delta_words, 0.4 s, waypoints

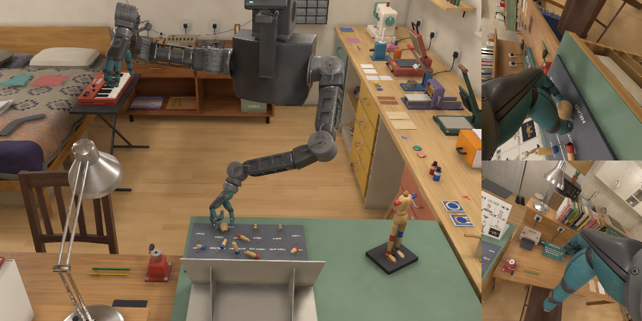R -417 576 1506, 0 100 0, -28 0 -96, 96, tips 15 -12 123, 21 106 124, 4 106 125, -13 107 122. L -71 1156 1397, 23 77 -59, 97 -18 16, 30, tips 15 -16 125, 14 -78 126, 6 -43 74, -10 -40 66. Base. Camera 1186, 0 52 85, 100 0 0

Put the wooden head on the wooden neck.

Rt500500500 L down 3 open 1t500499500m500500500r500500500 B500500500
